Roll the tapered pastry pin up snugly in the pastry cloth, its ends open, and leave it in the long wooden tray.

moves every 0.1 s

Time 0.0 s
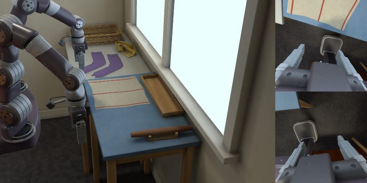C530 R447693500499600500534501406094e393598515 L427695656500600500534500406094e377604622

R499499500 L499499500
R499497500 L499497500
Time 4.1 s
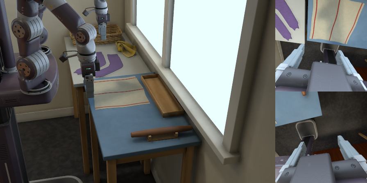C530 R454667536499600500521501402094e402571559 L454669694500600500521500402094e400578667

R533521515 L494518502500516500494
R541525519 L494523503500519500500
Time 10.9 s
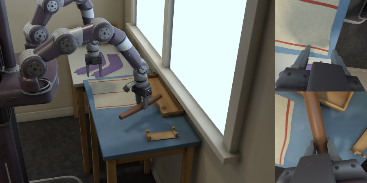C530 R508733613505600504573499432035e462624592 L440733700500600500403500478062e424609689

R476499537501482501500
R477499537500482500500
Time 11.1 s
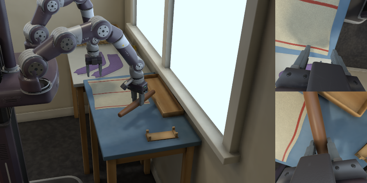C530 R503733621504600506582500442035e460623597 L440733700500600500403500478062e424609689

R477499537500482500500
R476499536501482500500
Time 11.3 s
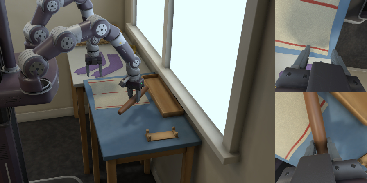C530 R498733630503600506589499454035e457623602 L440733700500600500403500478062e424609689

R476499537501482500500
R476499536500483500500
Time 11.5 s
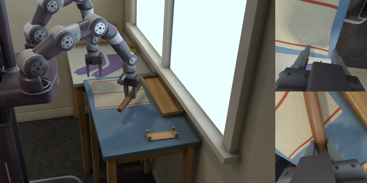C530 R493733638503600507594500467035e454624607 L440733700500600500403500478062e424609689

R476499536500482500500
R476499537501482500500
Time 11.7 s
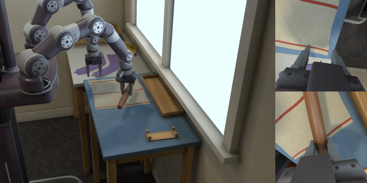C530 R488733646502600506598499481035e451625611 L440733700500600500403500478062e424609689

R476499536501482501500
R477499536500482500500
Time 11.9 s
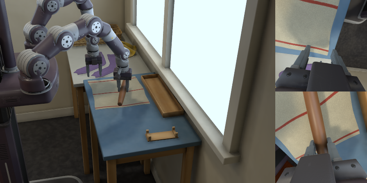C530 R484733653501600507600500491035e448627616 L440733700500600500403500478062e424609689

R477499536500483500500
R478501534501484500500
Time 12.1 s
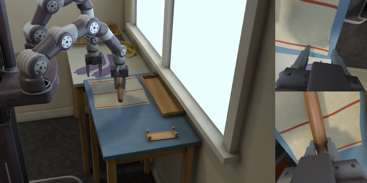C530 R478733663500600506600500508035e444629620 L440733700500600500402500478062e424609689

R479504532501485500500
R482511528501491500500
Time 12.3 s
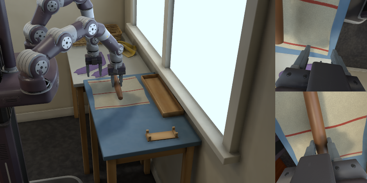C530 R473734670499600506598500520035e441633624 L440733700500600500403500478062e424609689

R485516522
R491511512
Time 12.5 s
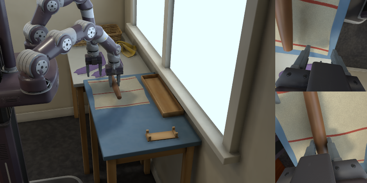C530 R470738676498600506597500522035e439638627 L440733700500600500402500478062e424609689

hold
hold
